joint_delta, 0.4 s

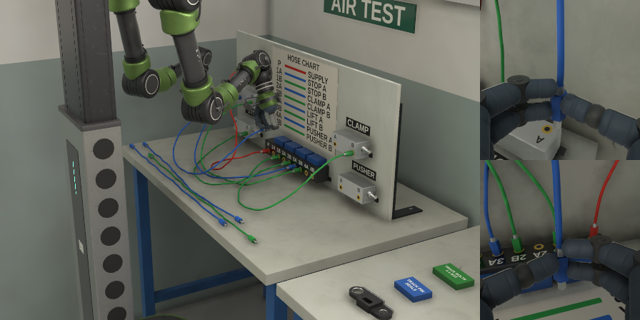R joints -33 13 94 -29 -113 -67, 496 8 1005, 11 22 -97, -5 97 22, 3, tips 0 -9 127, 12 10 131, -12 12 132. L joints 29 5 96 -11 -92 -121, 452 391 957, 2 -44 -90, 3 90 -43, 3, tips 0 9 126, 12 -11 131, -12 -12 131. Torso joints 791. Base. Camera -681 -2018 1776, 44 83 -35, 88 -47 -1

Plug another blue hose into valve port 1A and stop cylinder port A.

R470584248558598587497t500515490i500486491m500484490 L440535395488549562497t500486490i500514491m500515491
